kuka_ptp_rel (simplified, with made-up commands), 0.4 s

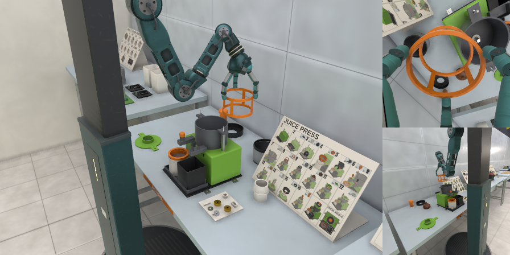R joints 14 15 130 -31 -113 -152, 410 -135 366, 0 0 -100, -46 89 1, 123, tips 0 -72 154, 60 35 153, -60 35 153. Torso joints 811. Base. Camera -458 -1034 860, 51 73 -46, 81 -58 -2

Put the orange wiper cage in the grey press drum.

PTP_REL {A1 -0.40, A2 0.82, A3 -2.58, A4 -0.01, A5 0.97, A6 0.89}
GRIP(108.5)
SET_index({index_x -0.1, index_y 1.0, index_z -0.9})
SET_base({forward -81.8, left -4.1, turn_left 5.88})
